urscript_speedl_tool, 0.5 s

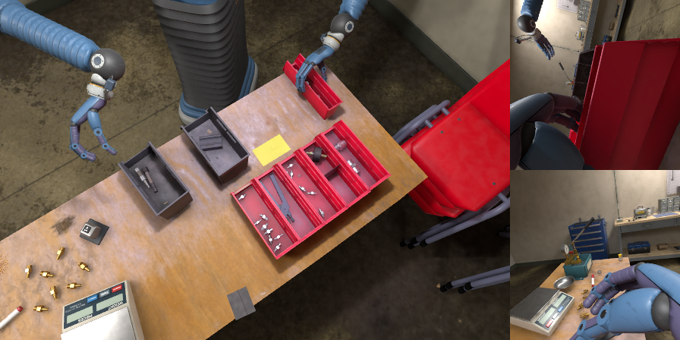R -423 811 341, 28 58 -77, -92 -8 -39, 41, tips 15 13 144, 23 70 143, 6 70 142, -11 71 138. L 221 1076 736, 0 80 -60, 88 29 38, 102, tips 15 17 141, 23 -100 142, 6 -100 142, -11 -100 138. Camera 1138, 0 94 34, 100 0 0

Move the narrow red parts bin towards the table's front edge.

speedl(in_tool([0.000, 0.000, 0.000, 0.00, 0.00, 0.00]), a=5) # right
rq_move(164) # right
set_thumb([0.000, 0.000, 0.000]) # right
set_index([0.000, 0.000, 0.000]) # right
set_middle([0.000, 0.000, 0.000]) # right
set_ring([0.000, 0.000, 0.000]) # right
speedl(in_tool([-0.112, -0.016, -0.042, 0.00, 0.00, 0.00]), a=5) # left
rq_move(31) # left
set_thumb([0.000, 0.000, 0.000]) # left
set_index([0.000, 0.000, 0.000]) # left
set_middle([0.000, 0.000, 0.000]) # left
set_ring([0.000, 0.000, 0.000]) # left
